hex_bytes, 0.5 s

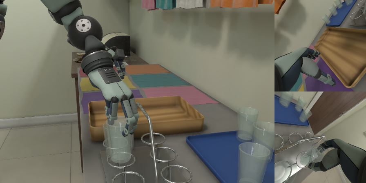R -36 218 480, 0 100 0, 62 -1 -78, 48, tips 14 7 105, 20 68 105, 5 67 105, -8 37 47. L -100 205 840, 0 100 0, -100 0 -6, 81, tips 13 10 103, 18 -89 104, 3 -89 105, -11 -90 102. Base. Camera 342, 0 29 96, 100 0 0

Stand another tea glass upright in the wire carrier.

80B7FD8A7800800800977800800800800800800800800800800800800800800800800800800000800800800800800800800800800800800800800800800
